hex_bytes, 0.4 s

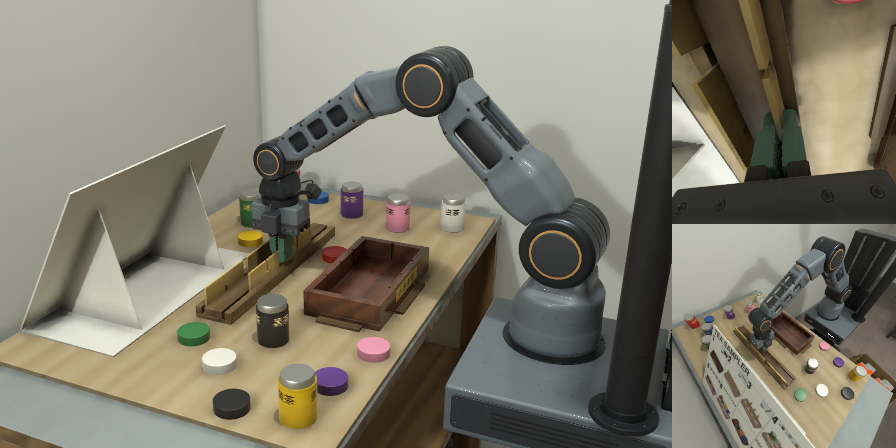R -104 591 1312, 0 100 1, 91 0 -42, 3. Base. Camera 1444, 0 38 93, 100 0 0

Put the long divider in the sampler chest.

80397B623801819800FFB800800800
